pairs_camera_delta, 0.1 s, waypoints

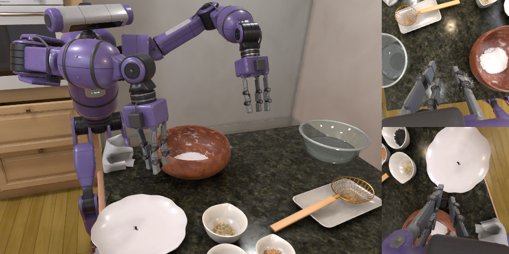R -97 92 793, 12 95 29, -93 1 37, 22. L 223 -71 1014, 12 99 6, -94 14 -31, 40. Camera 1493, 2 -90 -44

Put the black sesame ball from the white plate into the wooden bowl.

R: position x=+32 y=-43 z=+51 rotation rx=+0.2 ry=-0.6 rz=-0.2 grip=-1 | L: position x=+0 y=-1 z=+0 grip=-1
